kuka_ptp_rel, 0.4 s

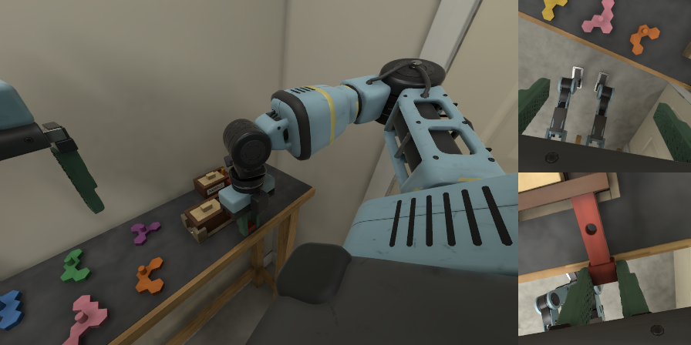R joints -8 116 42 131 104 -77 67, 388 -308 42, 0 -1 -100, -18 -98 1, 25. L joints 154 6 -85 82 121 -101 81, 431 -34 250, 0 0 -100, 0 -100 0, 110. Torso joints 333. Base. Camera 190 -72 393, 49 -68 -55, -81 -59 0

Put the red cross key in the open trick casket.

R: PTP_REL {A1 -1.51, A2 0.92, A3 0.86, A4 -2.28, A5 0.18, A6 0.22, A7 -1.30}
R: GRIP(13.1)
L: PTP_REL {A1 -0.06, A2 -0.01, A3 -0.04, A4 -0.06, A5 -0.03, A6 0.01, A7 -0.07}
